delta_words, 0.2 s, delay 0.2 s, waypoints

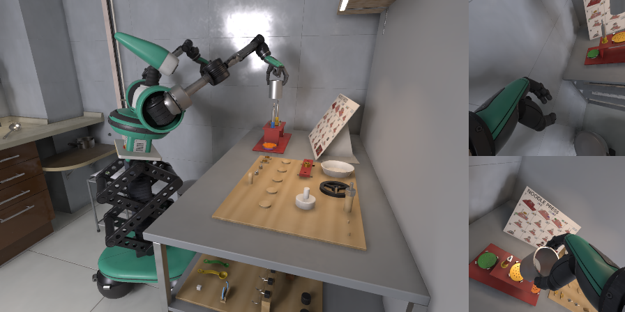R 219 116 1426, 0 100 1, 95 0 -31, 64, tips 16 8 125, 24 87 126, 6 87 125, -10 43 56, -22 42 51. L -161 118 1672, 5 100 3, -89 6 -45, 28, tips 16 -25 124, 24 -68 126, 6 -68 125, -10 -40 66, -22 -39 59. Base. Camera 447, 0 35 94, 100 0 0

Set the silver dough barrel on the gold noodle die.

R down 80 tipaway 0 close 14t501520498i499489500m500491499r500499500l501500500 L right 1 open 1t500500500i500500500m500500500r500500500l500500500 B500500500
